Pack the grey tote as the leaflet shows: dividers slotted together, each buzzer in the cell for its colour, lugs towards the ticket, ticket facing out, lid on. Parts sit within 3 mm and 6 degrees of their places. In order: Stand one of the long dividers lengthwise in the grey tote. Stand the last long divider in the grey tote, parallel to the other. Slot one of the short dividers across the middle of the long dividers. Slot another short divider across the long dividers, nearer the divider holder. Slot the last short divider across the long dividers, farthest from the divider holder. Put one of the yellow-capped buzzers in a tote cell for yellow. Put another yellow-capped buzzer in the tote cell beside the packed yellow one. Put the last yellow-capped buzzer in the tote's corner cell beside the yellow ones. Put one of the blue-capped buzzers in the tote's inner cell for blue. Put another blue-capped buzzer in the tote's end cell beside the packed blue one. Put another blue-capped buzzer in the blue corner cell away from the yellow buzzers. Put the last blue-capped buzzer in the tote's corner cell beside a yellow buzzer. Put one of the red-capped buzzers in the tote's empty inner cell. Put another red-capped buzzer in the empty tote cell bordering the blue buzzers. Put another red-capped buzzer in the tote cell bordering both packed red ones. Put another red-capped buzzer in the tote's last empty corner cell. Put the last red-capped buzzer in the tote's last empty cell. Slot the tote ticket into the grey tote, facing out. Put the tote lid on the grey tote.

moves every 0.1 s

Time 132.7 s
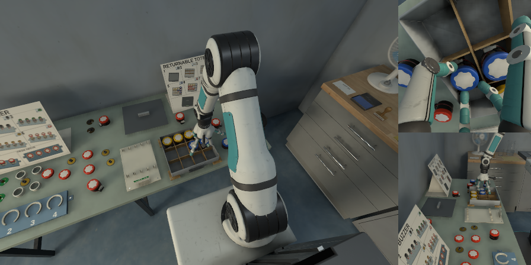C555 R508708385504600504444499583053t500466647i606466635m521528647r480528647l391465633e518555338

Rt500499500r499501500
Rt500498500
Rt500499500i504499497l498499498
Ri505498496l497499497
Ri505498496r500500499l497499497
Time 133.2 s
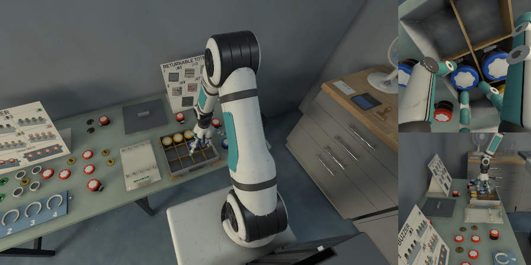C555 R508708385504600504444499583055t500464647i610464632m521528647r479529647l391464632e518555338

Ri503499497l497499497
Rl496499496
hold
Ri501500499
R502499499i501500499
hold
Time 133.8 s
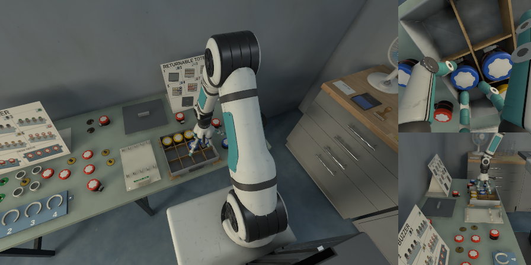C555 R508708385504600504444499583055t500464647i612464630m521528647r479528646l390464632e518555338

hold
hold
R501488499500499500500
R503477499500497500500
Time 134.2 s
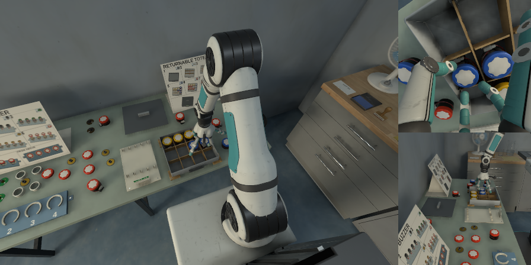C555 R508705385504600504443499582055t500464647i613463629m521528647r479529646l390464632e519554336

R511475499499486500500
R520481498498474500500t500499499m501501500r499501500
R526490498498468500500t500497499m502503500r498503500
R528497499498466500500t500497500
